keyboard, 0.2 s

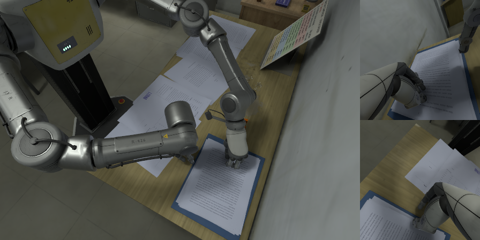R 23 707 269, 52 79 -33, -67 61 42, 14, tips 15 29 134, 17 71 135, 7 47 81, -11 44 71. L 183 739 283, 1 100 -5, -18 5 98, 9, tips 17 -38 134, 25 -63 135, 7 -63 135, -11 -44 72. Base. Camera 761, 0 85 53, 100 0 0

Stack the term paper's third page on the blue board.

R> a3 q2 L> r6
